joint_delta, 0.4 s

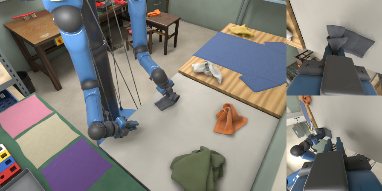R joints 35 -5 105 57 -112 -4, 391 -224 261, 21 80 -56, -14 -54 -83, 17. L joints -35 -1 105 -27 -112 11, 392 116 214, 12 44 -89, -24 -86 -45, 18. Torso joints 720. Base. Camera 780 -615 1047, -44 53 -72, 79 61 -3

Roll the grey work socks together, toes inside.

L470501432378490542499 B500500500
